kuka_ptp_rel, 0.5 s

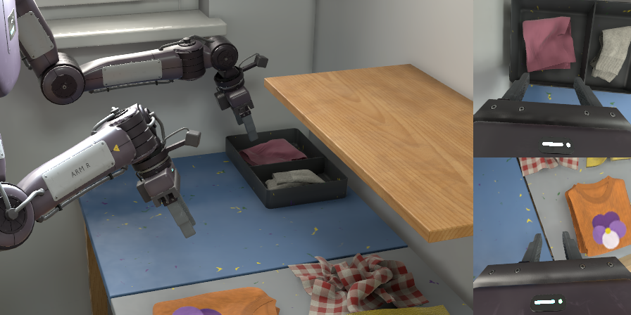R joints 7 30 -41 115 -41 -88 91, 421 -123 130, 43 -18 -88, -11 -98 15, 36. L joints 20 7 9 76 0 -77 -2, 614 355 116, 32 12 -94, 16 -99 -7, 80. Torso joints 844. Base. Camera 300 -1371 845, 15 90 -42, 99 -16 1

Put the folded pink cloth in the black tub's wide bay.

R: PTP_REL {A1 0.08, A2 -0.13, A3 0.06, A4 -0.22, A5 -0.03, A6 0.05, A7 -0.10}
L: PTP_REL {A1 -4.82, A2 -3.96, A3 0.76, A4 10.64, A5 -0.27, A6 -12.32, A7 0.26}
